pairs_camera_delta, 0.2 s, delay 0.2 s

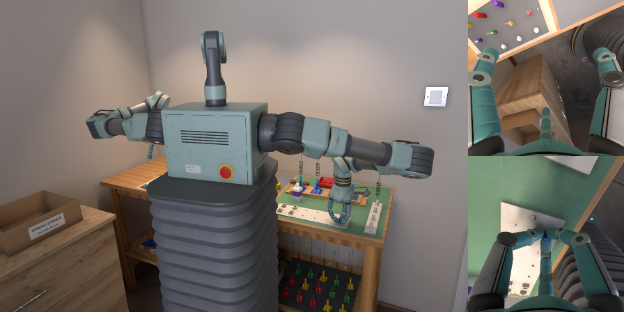R 416 248 1237, 4 95 30, -66 25 -70, 6, tips 0 -12 145, 9 5 146, -10 5 146. L -317 -18 1485, 5 95 29, 93 7 -37, 142, tips 0 82 147, 71 -41 147, -71 -41 147. Base. Camera 1446, -5 -95 -30

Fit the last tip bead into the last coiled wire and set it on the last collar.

R: position x=-1 y=-9 z=-2 grip=-6 thumb thumb_x=+0 thumb_y=+11 thumb_z=-6 index index_x=-17 index_y=-9 index_z=-11 middle middle_x=+16 middle_y=-9 middle_z=-11 | L: position x=+0 y=+0 z=+0 | base forward=+0 left=+0 turn_left=+0.0
